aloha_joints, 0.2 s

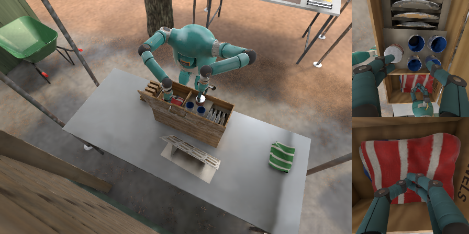R joints 126 32 -99 75 112 -75 67, 538 18 182, 1 0 -100, 100 -5 1, 0, tips 0 -5 144, 12 1 146, -12 0 146. L joints 142 80 -104 103 -64 87 43, 483 255 331, 6 0 -100, 100 -6 6, 66, tips 0 43 146, 12 -41 146, -12 -41 147. Torso joints 425. Base. Camera 1230 444 1382, -43 -23 -87, -42 91 -3
[2.481, 1.396, -1.823, 1.796, -1.118, 1.513, 0.759, 0.53, 0.000, 0.043, 0.146, 0.012, -0.041, 0.146, -0.012, -0.041, 0.147, 2.197, 0.558, -1.729, 1.308, 1.962, -1.302, 1.170, 0.00, 0.000, -0.005, 0.144, 0.012, 0.001, 0.146, -0.012, 0.000, 0.146, 0.425, 0.000, 0.000, 0.000]

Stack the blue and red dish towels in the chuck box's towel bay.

[2.481, 1.396, -1.823, 1.796, -1.118, 1.513, 0.759, 0.53, 0.000, 0.043, 0.146, 0.012, -0.041, 0.147, -0.012, -0.041, 0.147, 2.209, 0.566, -1.723, 1.401, 1.950, -1.282, 1.254, 0.00, 0.000, -0.006, 0.145, 0.012, 0.003, 0.146, -0.012, 0.003, 0.146, 0.425, 0.000, 0.000, 0.000]
